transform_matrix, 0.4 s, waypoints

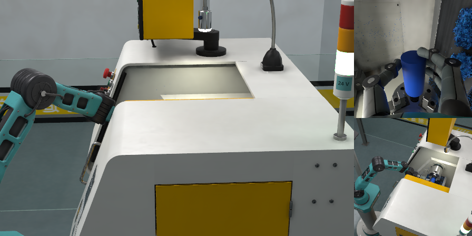R 648 267 1149, 91 3 -41, -41 -5 -91, 34, tips 0 -24 121, 19 13 121, 0 25 123, -19 25 123. Camera 529 -1418 1871, 5 94 -35, 100 -5 -1
matrix: 0.043 -0.409 0.911 0.648 -0.999 -0.049 0.025 0.267 0.034 -0.911 -0.411 1.149; gripper: 0.034; thumb: 0.000 -0.024 0.121; index: 0.019 0.013 0.121; middle: 0.000 0.025 0.123; ring: -0.019 0.025 0.123

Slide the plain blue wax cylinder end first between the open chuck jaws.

matrix: 0.043 -0.409 0.911 0.648 -0.999 -0.048 0.026 0.277 0.033 -0.911 -0.411 1.148; gripper: 0.019; thumb: 0.000 -0.006 0.116; index: 0.019 0.014 0.121; middle: 0.000 0.010 0.119; ring: -0.019 0.011 0.120
